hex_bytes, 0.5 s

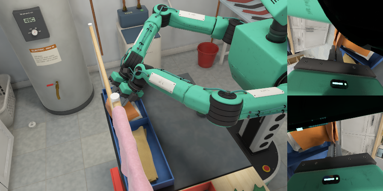R -193 799 785, -56 77 -31, -69 -64 -34, 4. L -150 787 703, -60 77 -22, 69 64 33, 3. Base. Camera 923, -3 71 70, 100 5 0

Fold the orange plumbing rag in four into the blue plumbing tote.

82B6867838168277CAF227DE98D7727EE7E67D6F45800800800
